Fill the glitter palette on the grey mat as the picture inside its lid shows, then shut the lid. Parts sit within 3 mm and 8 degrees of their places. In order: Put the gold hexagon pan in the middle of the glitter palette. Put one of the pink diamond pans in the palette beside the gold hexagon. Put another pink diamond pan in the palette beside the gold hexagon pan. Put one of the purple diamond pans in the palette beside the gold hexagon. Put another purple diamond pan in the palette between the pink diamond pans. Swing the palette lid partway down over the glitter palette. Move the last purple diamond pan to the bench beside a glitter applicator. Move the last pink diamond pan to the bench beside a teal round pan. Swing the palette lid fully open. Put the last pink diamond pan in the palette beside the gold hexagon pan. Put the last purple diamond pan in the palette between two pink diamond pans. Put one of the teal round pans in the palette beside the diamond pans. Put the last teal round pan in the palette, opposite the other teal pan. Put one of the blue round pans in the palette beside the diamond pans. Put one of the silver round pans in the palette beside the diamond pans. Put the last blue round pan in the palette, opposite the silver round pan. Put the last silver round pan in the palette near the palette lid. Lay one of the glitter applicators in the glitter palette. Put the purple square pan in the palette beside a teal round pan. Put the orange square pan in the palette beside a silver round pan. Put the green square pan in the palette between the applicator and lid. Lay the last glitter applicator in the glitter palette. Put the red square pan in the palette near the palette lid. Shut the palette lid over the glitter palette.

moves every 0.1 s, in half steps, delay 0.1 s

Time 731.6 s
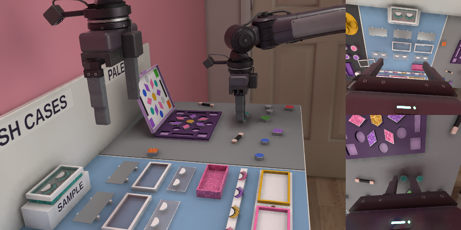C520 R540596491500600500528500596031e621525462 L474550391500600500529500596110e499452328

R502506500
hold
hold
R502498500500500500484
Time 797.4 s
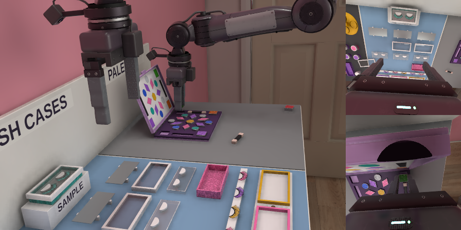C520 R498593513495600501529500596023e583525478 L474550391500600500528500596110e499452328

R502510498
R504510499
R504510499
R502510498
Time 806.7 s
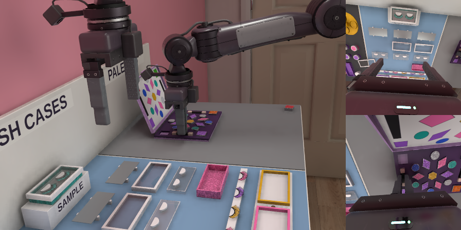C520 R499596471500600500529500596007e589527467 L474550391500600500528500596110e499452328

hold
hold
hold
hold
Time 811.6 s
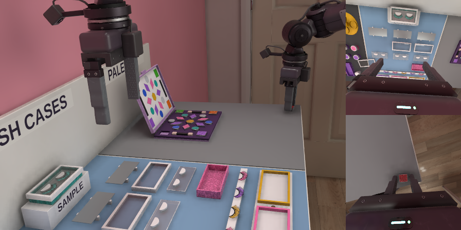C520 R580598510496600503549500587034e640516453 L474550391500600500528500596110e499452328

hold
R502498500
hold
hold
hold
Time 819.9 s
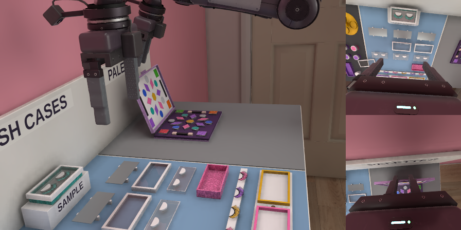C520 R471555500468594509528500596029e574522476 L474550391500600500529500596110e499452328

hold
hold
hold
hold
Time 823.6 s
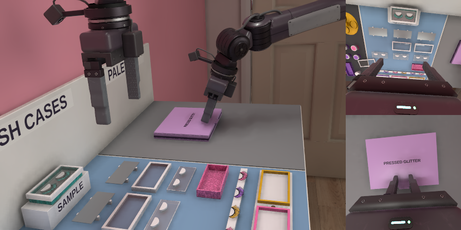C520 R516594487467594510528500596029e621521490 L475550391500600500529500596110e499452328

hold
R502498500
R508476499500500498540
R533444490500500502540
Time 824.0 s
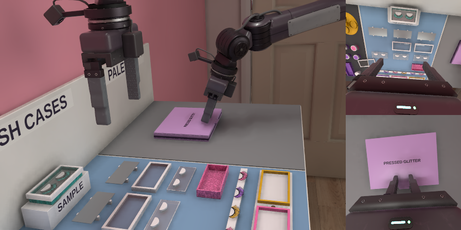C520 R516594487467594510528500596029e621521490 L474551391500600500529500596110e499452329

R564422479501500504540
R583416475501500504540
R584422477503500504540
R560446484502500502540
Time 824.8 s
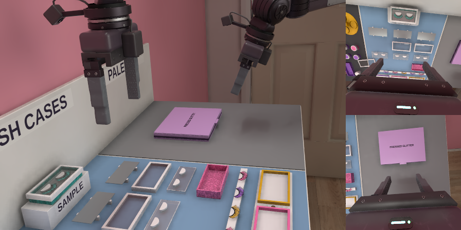C520 R536572481464593510528500596069e643510489 L474550391500600500528500596110e499452328

R504498497500500500527
hold
hold
hold
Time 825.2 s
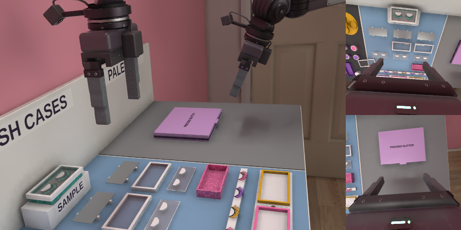C520 R536572481464593510528500596110e643510489 L475550391500600500529500596110e499452328

hold
R502500500
hold
hold
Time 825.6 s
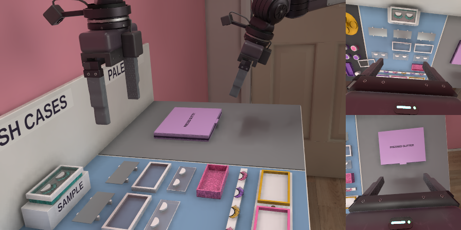C520 R536572481464593510528500596110e643510489 L474550391500600500528500596110e499452328

hold
hold
hold
hold
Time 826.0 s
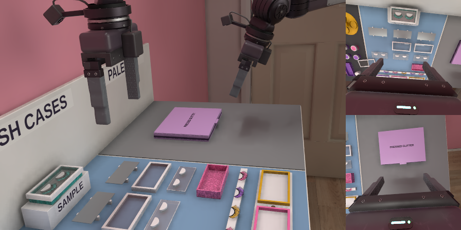C520 R536572481464593510528500596110e643510489 L474550391500600500529500596110e499452328

done
